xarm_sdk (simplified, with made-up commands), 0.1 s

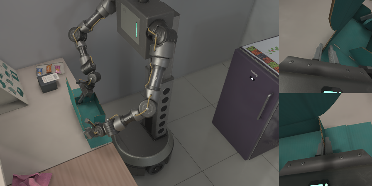R 457 -126 36, 58 -4 -81, -8 -100 0, 2. L 532 157 50, 32 -69 -65, -91 -42 0, 21. Base. Camera 854 1274 1457, -39 -61 -69, -86 51 3
right.set_servo_cartesian([457.4, -125.9, 35.9, -179.9, -35.6, -4.5])
right.set_gripper_position(16)
left.set_servo_cartesian([531.6, 157.3, 50.2, -179.7, -49.6, -65.5])
left.set_gripper_position(162)
base.move(0.0, 0.0, 0.0)

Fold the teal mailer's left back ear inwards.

right.set_servo_cartesian([457.2, -124.8, 27.5, -179.6, -34.1, -3.9])
right.set_gripper_position(0)
left.set_servo_cartesian([516.0, 146.7, 47.4, -179.7, -47.3, -60.0])
left.set_gripper_position(92)
